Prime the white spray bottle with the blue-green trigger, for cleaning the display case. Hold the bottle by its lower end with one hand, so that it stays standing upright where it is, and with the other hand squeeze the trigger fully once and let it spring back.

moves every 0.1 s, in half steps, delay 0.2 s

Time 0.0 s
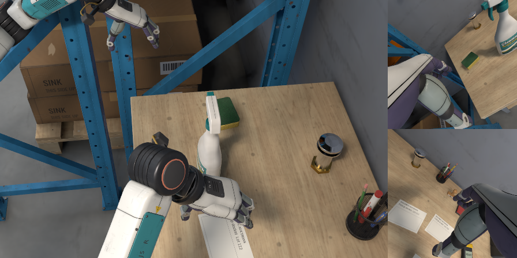C552 R516697358500600500599500512093t515490622i521603619m504605623r487605619l472601598e457689291 L468704480500600500401500488093t515510622i521397619m504395623r487394619l472398598e384707501

hold
Lm500501500
Li498500500m500515501r500508502l500502501
Li496500500m500539494r500536501l501519507
Li495500500m501558477r501558485l504543503
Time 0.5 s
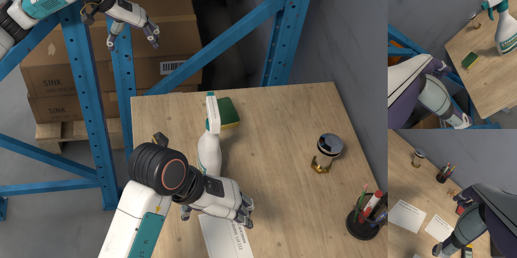C552 R516697358500600500599500512093t515490622i521603619m504605623r487605619l472601598e457689291 L468704480500600500401500488093t515510622i521397619m504396623r487395619l472399598e384707501

Lm502551466r503561464l509560482
Lm502530470r504539462l509549468
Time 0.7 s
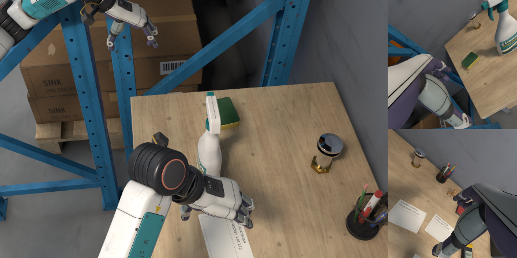C552 R516697358500600500599500512093t515490622i521603619m504605623r487605619l472601598e457689291 L468704480500600500401500488086t515510622i518397619m504422622r487417622l472409603e384707501

Lr503516472
Lm501503493l503508483
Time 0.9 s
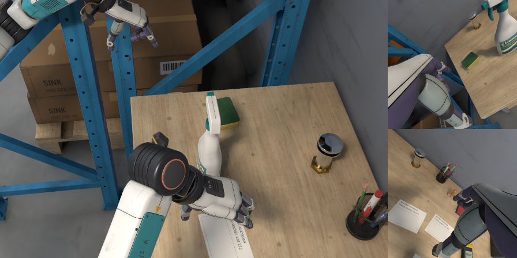C552 R516697358500600500599500512093t515490622i521603619m504605623r487605619l472601598e457689291 L468704480500600500401500488068t515510622i516397619m505458598r490460599l477453596e384707501

Lm500501498l502502496
R498504504503500500500 L516498488500498500500r500501498l501500498
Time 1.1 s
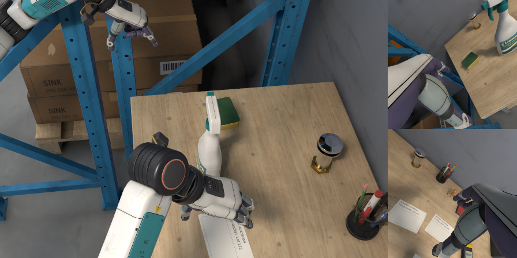C552 R516697358500600500599500512093t515490622i521603619m504605623r487605619l472601598e457689291 L468704480500600500401500488065t515510622i516397619m506463588r491468582l481467575e384707501

R500514511511500500500 L541496470500492500500r500501498l501500499
R504524516517502501500 L562498452500486497500
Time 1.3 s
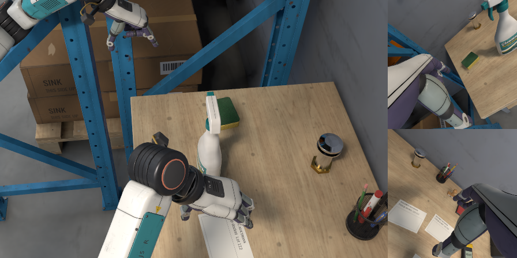C552 R516697358500600500599500512093t515490622i521603619m504605623r487605619l472601598e457689291 L469704480500600500401500487065t515510622i516397619m506464587r491468580l481468573e384707501

R504530519521502502500 L574502439499482496500l501500499
R499530523521502502500 L570504429496478493500r500500499
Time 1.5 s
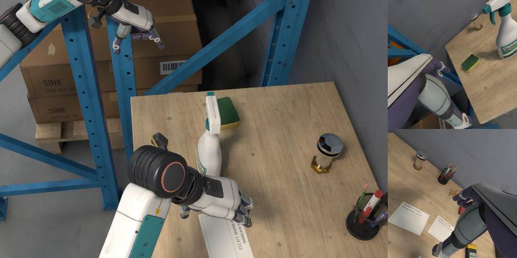C552 R516699360500600505599500512093t515490622i521603619m504605623r487605619l472601598e457691290 L474704476500600500401500484065t515510622i516397619m506464587r491469579l482468572e390708499

R501530524521502502500 L563508424493474487500
R501530524523502501500 L550512425491472481500
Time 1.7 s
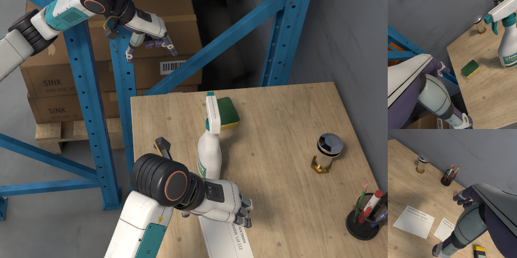C552 R516703362499599514599499511093t515490622i521603619m504605623r487605619l472601598e457694289 L483704469502600499403502476065t515510622i516397619m506464587r492469579l482468571e400709495

R499530523523502501500 L536516430489472477500
R499530523523502501500 L523516440488474476500
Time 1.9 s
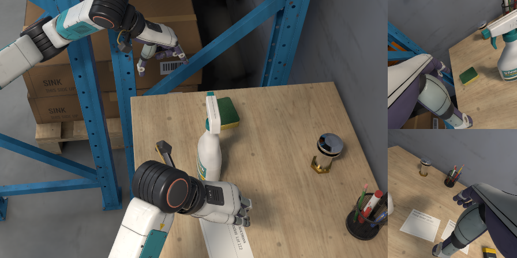C552 R517706365498598521599499510093t515490622i521603619m504605623r487605619l472601598e457698289 L490706460508600496406506466065t515510622i516397619m506464587r492469578l482468571e408711491

R501532524523500501500 L516516447487476477500
R502532523521500502500 L510516452485476476500
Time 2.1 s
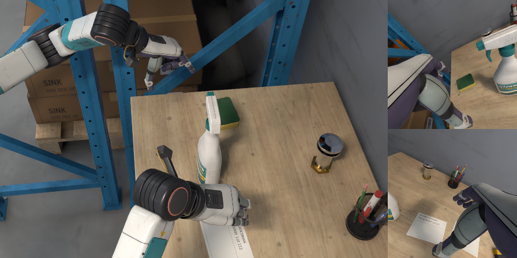C552 R517709368498595530600499510093t515490622i521603619m504605623r487605619l472601598e456702288 L494707453517598494411513456065t515510622i516397619m506464587r492469578l482468571e413713487

R502532523521502502500 L506516456485476476500
R501532524523502501500 L503516462487476474500
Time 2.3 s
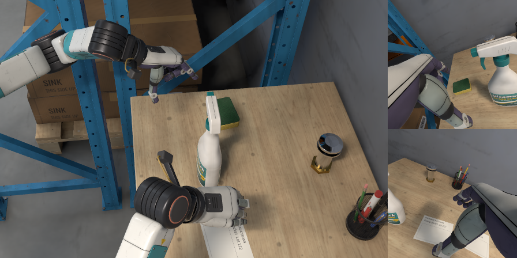C552 R517713371498593538600499509093t515490622i521603619m504605623r487605619l472601598e456706287 L496709447526596491417518447065t515510622i516397619m506464587r492469578l482468571e415716485

R499532525523502501500 L501516463487478474500
R499532523523502501500 L498514466485478473500
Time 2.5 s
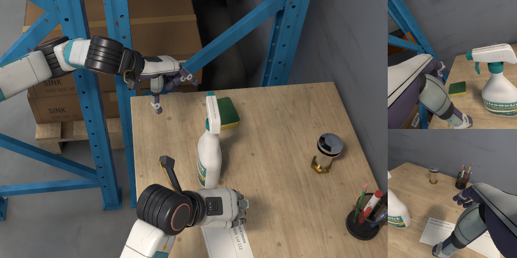C552 R517717374497589545600499508093t515490622i521603619m504605623r487605619l472601598e455711287 L497711442537592488424522439065t515510622i516397619m506464587r492469578l482468571e416720484

R501532524523502501500e489534494 L497514470485478473500e502528487
R501532524523502501500 L497514473487480474500
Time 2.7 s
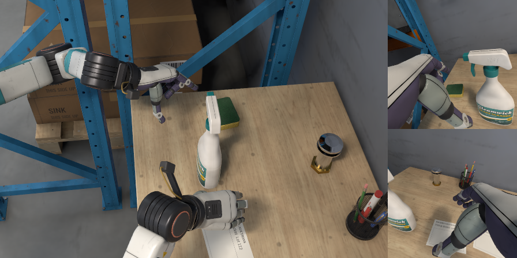C552 R517720377497585553600498508093t515490622i521603619m504605623r487605619l472601598e454715286 L497712438547587487432526431065t515510622i516397619m506464587r492469578l482468571e416724482

R501532524521502502500 L496512476487480474500
R501532524521502502500 L495512477485478473500
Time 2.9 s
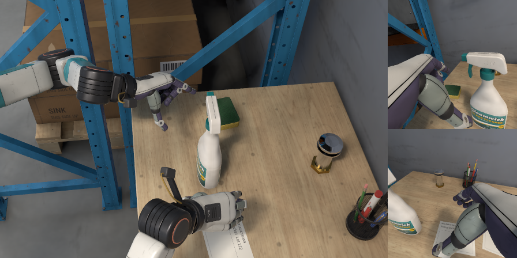C552 R517723380498580560600498507093t515490622i521603619m504605623r487605619l472601598e453719286 L497714435557581487441529424065t515510622i516397619m506464587r492469578l482468571e417727480

R501534524523502501500 L496512479485478473500
R501532524523502501500 L495512480487480474500
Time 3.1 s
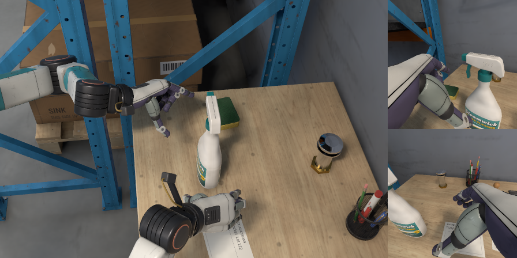C552 R517727383497575566600498506093t515490622i521603619m504605623r487605619l472601598e452723286 L497715432566574488451530418065t515510622i516397619m506464587r492469578l482468571e417731478

R502532523523502501500 L495510483487480474500
R501534524523502501500 L496508484485480473500
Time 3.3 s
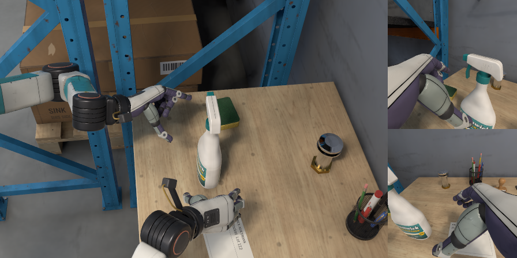C552 R517731386497569572600498505093t515490622i521603619m504605623r487605619l472601598e451728286 L497716430574566490461530413065t515510622i516397619m506464587r492469578l482468571e418735475

R501534524521502502500 L496510484485480473500
R501532524521502502500 L496510487487480471500e505526473
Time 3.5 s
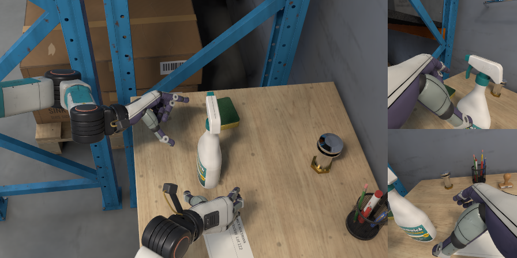C552 R518734389498562578600498504093t515490622i521603619m504605623r487605619l472601598e449733287 L497717428581558492471529409065t515510622i516397619m506464587r492469578l482468571e418738472

R501532524523502501500 L498508489487478471500e508522473
R501534524523502501500 L496506490485480473500e504534461
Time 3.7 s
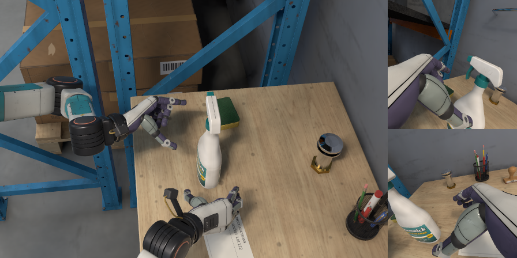C552 R518737392497556583600499504093t515490622i521603619m504605623r487605619l472601598e447737288 L497718427588548496481526405065t515510622i516397619m506464587r492469578l482468571e419742469

R501534524523502501500 L496504490487480474500e497552448
R501530524521502502500 L497506494488480476500e493556443
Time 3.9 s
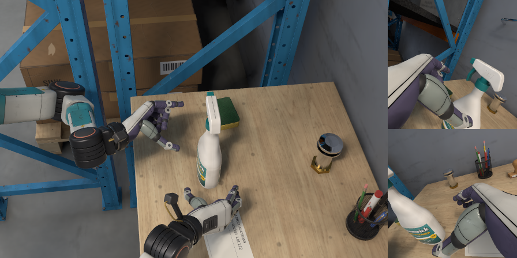C552 R518741395498548587600499503093t515490622i521603619m504605623r487605619l472601598e445742290 L497718426592538501492523403065t515510622i516397619m506464587r492469578l482468571e420745466

R501526521518502502500 L499504496489484477500e490548449
R500516514511502500500 L500502497493490484500
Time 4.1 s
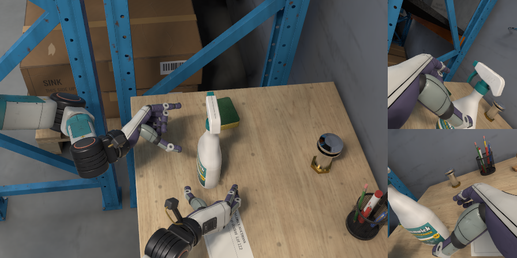C552 R518745398498541591600500502093t515490622i521603619m504605623r487605619l472601598e443746292 L497718425595529506501518402065t515510622i516397619m506464587r492469578l482468571e419750461

L499500499
R499500501 L499500499499498499500
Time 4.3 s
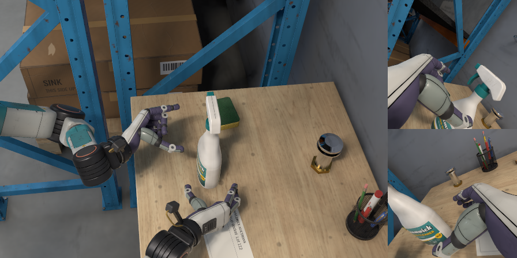C552 R518747400498535594600500502093t515490622i521603619m504605623r487605619l472601598e442750294 L497719425597522510507514401065t515510622i516397619m506464587r492469578l482468571e418756455

L500500500
hold
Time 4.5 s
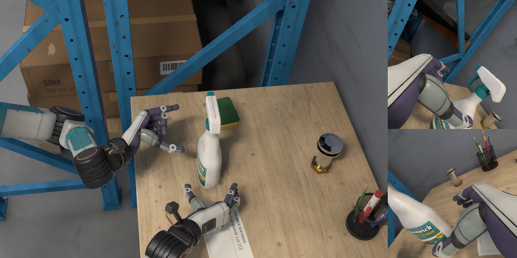C552 R518747400499534594600500501093t515490622i521603619m504605623r487605619l472601598e441751295 L497719425597520512509514401065t515510622i516397619m506464587r492469578l482468571e418757454

R499504520t500504500i500497501m500496500r500496500l500498501 L499498501
R501512554500498500500t500505500i500496501m500495500r500495500l500497502
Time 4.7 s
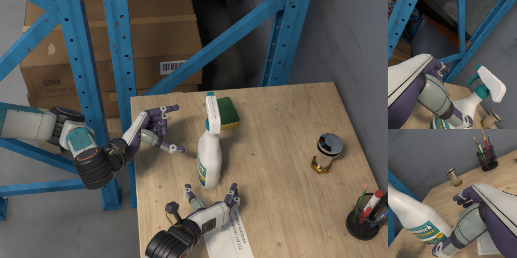C552 R518747400499534594600500501093t515490622i521603619m504605623r487605619l472601598e441751295 L497719425597520512509513401065t515510622i516397619m506464587r492469578l482468571e418757453

R501520576i500496501m500495500
R499522581t500504500m500495500r500496500
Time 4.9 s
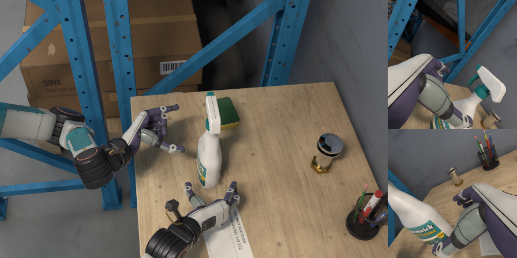C552 R518748403498534594600500502093t515492622i521602620m504603623r488603620l472600599e441751296 L497719425597520512509513401065t515510622i516397619m506464587r492469578l482468571e418757453

R497520566t500505500m500495500r500495500l500497501
R499514548m500495500l500497502
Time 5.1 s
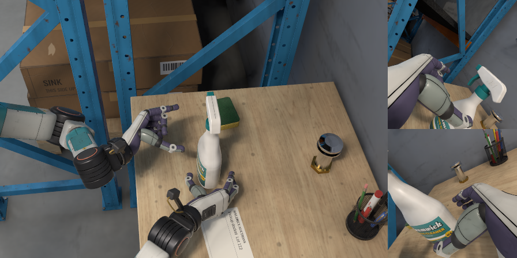C552 R518751412498534594600500503090t515495622i521599620m504600623r488600620l472599600e443753304 L497719425597521512509513401065t515510622i516397619m506464587r492469578l482468571e418757453

R499510528t500505500i500499501m500495500r500496500l500498501e504500524
R500504511t500505500i500496502m500495500r500496500l500501500
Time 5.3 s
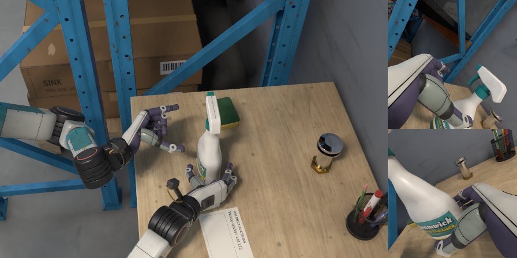C552 R518753419498534594600500503085t515498622i521599620m504597623r488597620l472597601e443754311 L497719425597521512509513401065t515510622i516397619m506464587r492469578l482468571e418757453

Ri500501500m500495500r500496500l500498501
Rt500504500i500498500m500495500r500496500l500497502
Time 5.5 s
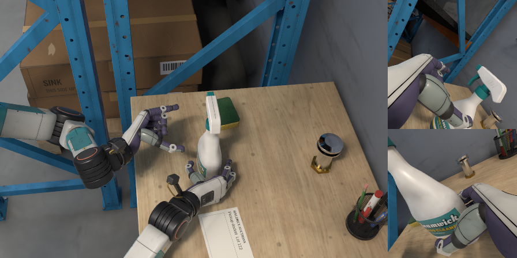C552 R518754422498534594600500502081t515501622i521599621m504594623r488595620l472596601e443754314 L497719425597521512509513401065t515510622i516397619m506464587r492469578l482468571e418757453

Rt500503500i500496501m500495500r500496500
Rt500503500i500497501m500495500r500496500l501496502
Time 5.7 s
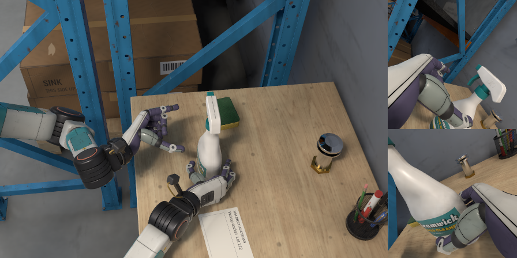C552 R518754422498534594600500502076t515503622i521598621m504591623r488592620l472595602e443754314 L497719425597521512509513401065t515510622i516397619m506464587r492469578l482468571e418757453

Ri500499500m500495500r500496500l501496502
Rt500502500i500498501m500495500r500496500l500496502
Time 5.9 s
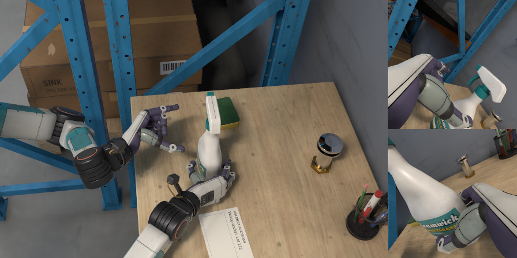C552 R518754422498534594600500502071t515505622i521595622m504588623r488590620l472593603e443754314 L497719425597521512509513401065t515510622i516397619m506464587r492469578l482468571e418757453

Rt500502500i500496501m500495500r500496500l500496501
Rt500503500i500495501m500495500r500496500l500496501
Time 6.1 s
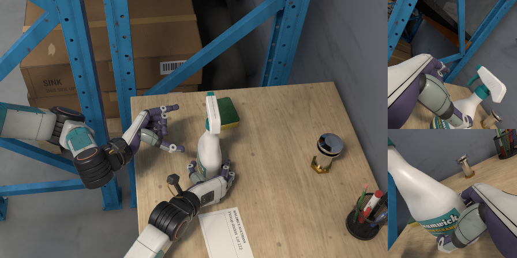C552 R518754422498534594600500502068t515506622i521595622m504585623r488587620l472590604e443754314 L497719425597521512509513401065t515510622i516397619m506464587r492469578l482468571e418757453

Rt500503500i500495501m500495500r500496500
Rt500503500i500495501m500498500r500495500l500501500
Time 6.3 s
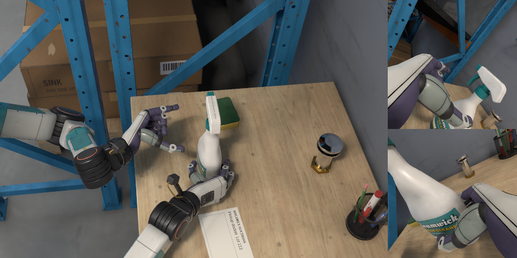C552 R518754422498534594600500502064t515508622i521592622m504582623r488585620l472588605e443754314 L497719425597521512509513401065t515510622i516397619m506464587r492469578l482468571e418757453

Rt500503500i500495500m500501500r500495500
Rt500498500i500496500m500501500r500495500l500501500
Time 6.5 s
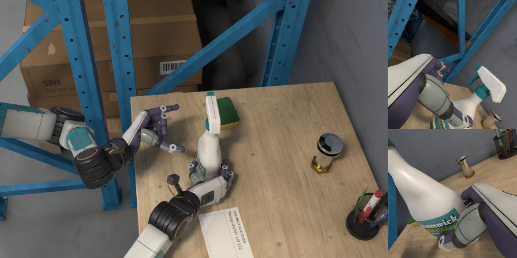C552 R518754422498534594600500502060t515509622i521589623m504580623r488583620l472586605e443754314 L497719425597521512509513401065t515510622i516397619m506464587r492469578l482468571e418757453

Ri500497500r500495500l500497501
Ri500495500r500500499l500496501
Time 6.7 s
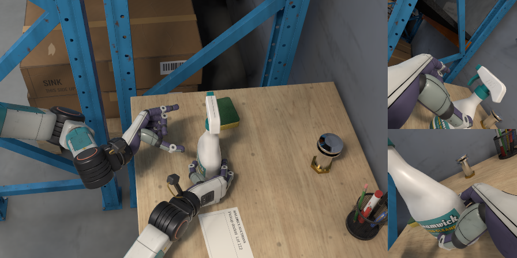C552 R518754422498534594600500502058t515510622i521585623m504581623r488580620l472588605e443754314 L497719425597521512509513401065t515510622i516397619m506464587r492469578l482468571e418757453

Ri500495500r500501500l500496501
Rl500496501
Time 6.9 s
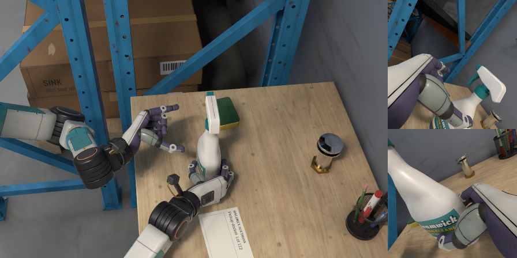C552 R518754422498534594600500502059t515508622i521584623m504581623r488578620l472586605e443754314 L497719425597521512509513401065t515510622i516397619m506464587r492469578l482468571e418757453

R499498501i500496500l500499500
Ri500495500l500499500
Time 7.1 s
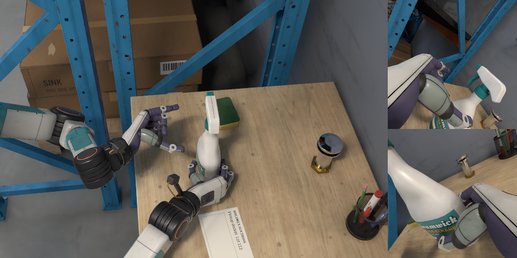C552 R518754422498534594600500502058t515508622i521580623m504581623r488579619l472583606e443754314 L497719425597521512509513401065t515510622i516397619m506464587r492469578l482468571e418757453

R497498500i500495500l500499500
Rt500506500i500498500m500498500r500499500l500497501
Rt500515498i500493499m500496499r500498500l500494501
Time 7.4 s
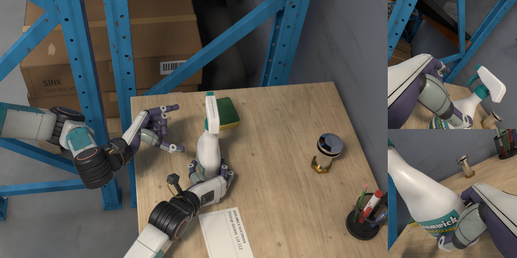C552 R518754422498534594600500502057t515508622i521578623m504581623r488580620l472582606e443754314 L497719425597521512509513401065t515510622i516397619m506464587r492469578l482468571e418757453

Rt501523497i500489499m500493499r500497499
R500498500t501522496i500486499r500496499 L506498500t500498500i500502501e499506493
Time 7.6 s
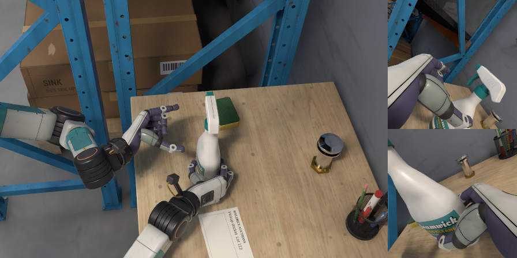C552 R518754422498534594600500502054t515509622i521578623m504580623r488579620l472580607e443754314 L497719425597521512509513401065t515510622i516397619m506464587r492469578l482468571e418757453

Rt501523495i499483498m500491498l501498501 L534494507500502500500t500494500i499505501e501512477
Rt501524495l501496501 L559492513t500491500i499508502e509504478
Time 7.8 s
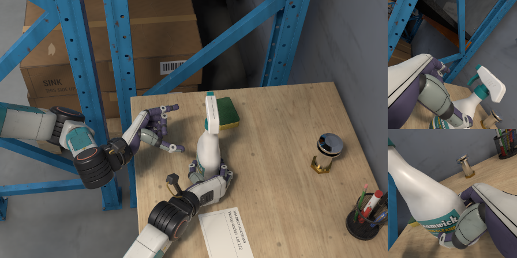C552 R518754422498534594600500502052t515512622i521578623m504579623r488579619l472577607e443754314 L497718425597520512509513401065t515510622i516397619m506464587r492469578l482468571e418757453

L569494512500502500500t500490500i499509502
Rl500498500 L568494511500502500500t500489500i500506502
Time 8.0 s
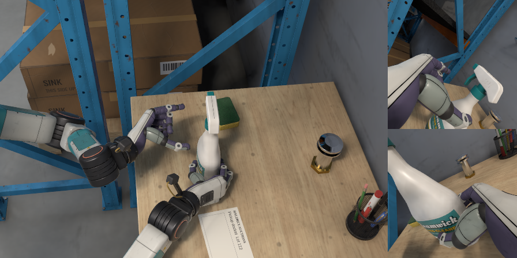C552 R518754422498534594600500502051t515512623i521578623m504578623r488579619l472576607e443754314 L502718426597521511508513401059t515506622i515400620m506464587r492469578l482468571e418758451

L554496507500504500500t500489500i500505501
Ri500484498l500501500 L537498504t500489500i500506501
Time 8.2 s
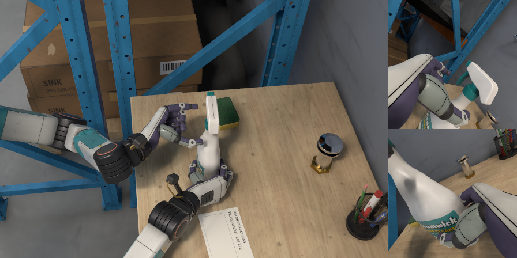C552 R518754422498534594600500502051t515511623i520577623m504578623r487578619l472575608e443754314 L510717427597521511508513401050t515500622i515406621m506464587r492469578l482468571e420757449

L518498502t500491500i500508501
Lt500494500i500508501
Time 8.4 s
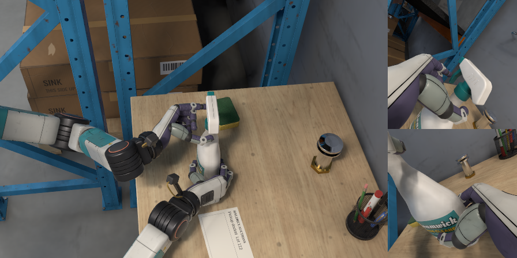C552 R518754422498534594600500502051t515511623i520577623m504578623r487578619l472575608e443754314 L515717428597521509507513401042t515493622i515409622m506464587r492469578l482468571e422756448

Lt500495500i500507501
Rm500493499l500499500 Lt500503500i500508501
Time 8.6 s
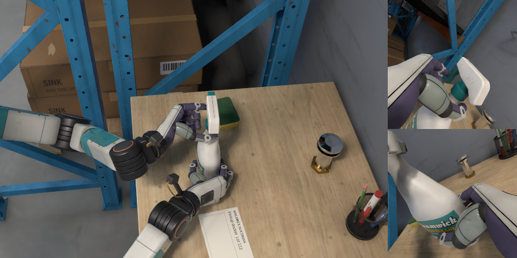C552 R518754422498534594600500502051t516511623i521577623m504578623r487578619l472576608e443754314 L517717428597521509507513401035t515488622i515412622m506464587r492469578l482468571e423755447

Lt501491499i502523500m500501497r500501497l501500498
Lt502476495i504536495m500502496r500501496l501501496
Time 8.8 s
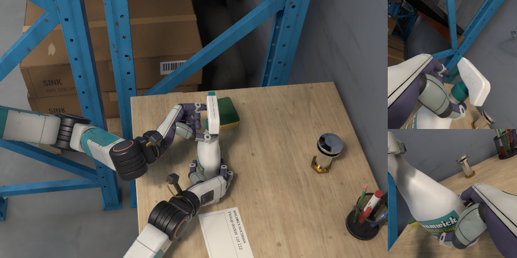C552 R518754422498534594600500502051t516511623i521577623m504578623r487578619l472576608e443754314 L516717428597521509507513401034t515487622i515413622m506464587r492469578l482468571e423755447

Rl501497500 Lt502464490i504541491m500502496r500501496l502501496
Lt502464490i504531492m500502496r500501496l502501496
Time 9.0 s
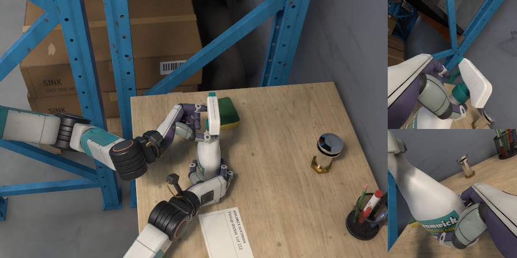C552 R518754422498534594600500502051t516512623i521577623m504578623r487578619l472575608e443754314 L516717428597521509506513401031t516489622i515420623m506464585r492469577l482468570e423755448

Lt502460486i505530491m500502496r500501496l502500496
Lt502461486m500501496r500501496l501501496
